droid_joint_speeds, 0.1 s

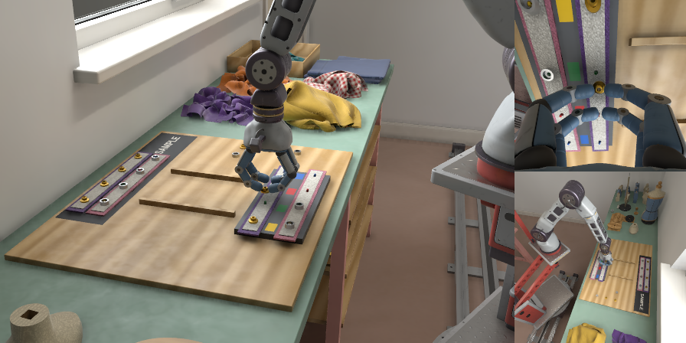R joints 60 40 120 -1 21 2, 514 -410 48, 0 0 -100, 48 -88 0, 12, tips 19 -15 131, 18 13 132, -18 9 129, -18 -10 130. Torso joints 417. Base. Camera 1322 362 581, -65 -64 -41, -71 71 0

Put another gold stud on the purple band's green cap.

[-0.09, 0.03, 0.01, 0.00, -0.04, 0.09, 1.00, 0.000, 0.000, 0.000, 0.000, 0.000, 0.000, 0.000, 0.000, 0.000, 0.000, 0.000, 0.000, 0.000, 0.000, 0.000, 0.00]
